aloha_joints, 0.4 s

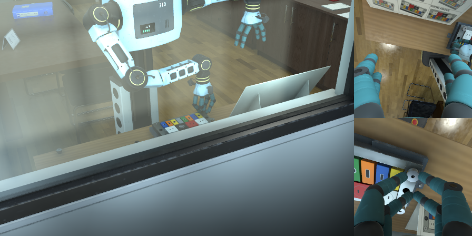R joints 35 -6 -81 85 -151 94 166, 297 125 63, 8 1 -100, -13 99 0, 16, tips 18 -16 132, 19 16 131, -19 7 128, -19 -7 128. L joints 118 98 -103 133 -83 103 -54, 322 361 337, 0 0 -100, 0 -100 0, 112, tips 19 66 131, 19 -66 131, -19 -66 131, -19 66 131. Torso joints 787. Base. Camera 1538 -896 966, -71 49 -51, 59 81 -3
[2.052, 1.702, -1.792, 2.314, -1.440, 1.799, -0.938, 1.00, 0.019, 0.066, 0.131, 0.019, -0.066, 0.131, -0.019, -0.066, 0.131, -0.019, 0.066, 0.131, 0.607, -0.100, -1.420, 1.491, -2.636, 1.646, 2.893, 0.14, 0.018, -0.016, 0.132, 0.019, 0.016, 0.131, -0.019, 0.007, 0.128, -0.019, -0.007, 0.128, 0.787, 0.000, 0.000, 0.000]

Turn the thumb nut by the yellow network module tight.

[2.052, 1.702, -1.792, 2.314, -1.440, 1.799, -0.937, 1.00, 0.019, 0.066, 0.131, 0.019, -0.066, 0.131, -0.019, -0.066, 0.131, -0.019, 0.066, 0.131, 0.644, -0.097, -1.448, 1.494, -2.589, 1.623, 2.738, 0.23, 0.018, -0.021, 0.132, 0.019, 0.022, 0.131, -0.019, 0.014, 0.128, -0.019, -0.014, 0.129, 0.787, 0.000, 0.000, 0.000]
